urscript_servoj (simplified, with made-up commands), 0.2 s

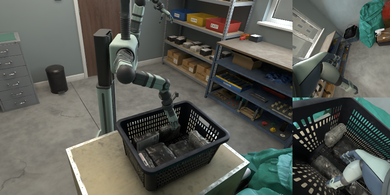R joints 149 75 12 118 56 14 7, 398 -397 163, 0 43 -90, 51 -78 -37, 73, tips 13 -4 104, 17 82 105, 3 82 105, -10 83 102. L joints 170 -5 -83 100 -79 -41 -7, 324 431 559, 0 0 -100, -100 0 0, 81, tips 13 10 103, 18 -89 104, 3 -89 105, -11 -90 102. Torso joints 683. Base. Camera 284 -1326 927, -5 84 -55, 100 8 4
right: servoj([2.6090, 1.3175, 0.2171, 2.0681, 0.9853, 0.2436, 0.1147])
right: rq_move(23)
right: set_thumb([0.013, -0.004, 0.104])
right: set_index([0.017, 0.082, 0.105])
right: set_middle([0.003, 0.082, 0.105])
right: set_ring([-0.010, 0.083, 0.102])
left: servoj([2.9630, -0.0829, -1.4499, 1.7434, -1.3727, -0.7226, -0.1167])
left: rq_move(0)
left: set_thumb([0.013, 0.010, 0.103])
left: set_index([0.018, -0.089, 0.104])
left: set_middle([0.003, -0.089, 0.105])
left: set_ring([-0.011, -0.090, 0.102])
set_torso([0.683])
set_base([0.000, 0.000, 0.0000])

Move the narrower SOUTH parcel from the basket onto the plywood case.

right: servoj([2.5278, 1.3077, 0.2277, 2.0709, 0.9181, 0.2566, 0.1334])
right: set_thumb([0.013, -0.003, 0.104])
right: set_index([0.017, 0.083, 0.105])
right: set_ring([-0.011, 0.083, 0.102])
set_base([0.000, 0.000, 0.0005])
